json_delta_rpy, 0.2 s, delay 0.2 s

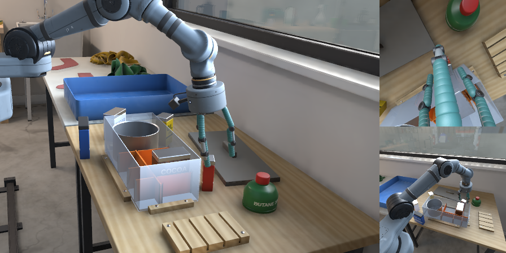R 657 -295 104, 19 -7 -98, 14 -98 10, 79. Base. Camera 166 -1205 554, 39 86 -34, 92 -39 5

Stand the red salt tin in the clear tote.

{"arm": {"position": {"x": -0.3, "y": 0.3, "z": 0.7}, "grip": 0.33}}
